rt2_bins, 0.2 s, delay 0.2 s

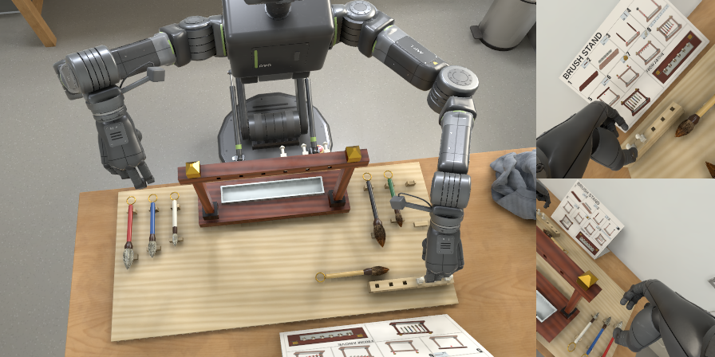R 522 -332 324, -1 0 -100, 99 17 -1, 40, tips 15 19 124, 24 75 125, 6 74 125, -10 40 66, -21 39 59. L 752 272 120, 8 9 -99, -98 18 -7, 20, tips 15 -22 125, 15 -71 125, 7 -43 74, -10 -40 66, -22 -39 59. Base. Camera 919 -103 1090, -41 3 -91, 11 99 -2

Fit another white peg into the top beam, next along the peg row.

0 128 128 128 128 128 128 148 128 128 128 128 128 128 128 128 128 128 128 128 128 128 128 130 128 125 125 128 133 203 128 128 128 128 128 128 128 128 128 128 128 128 128 128 128 128 128 128
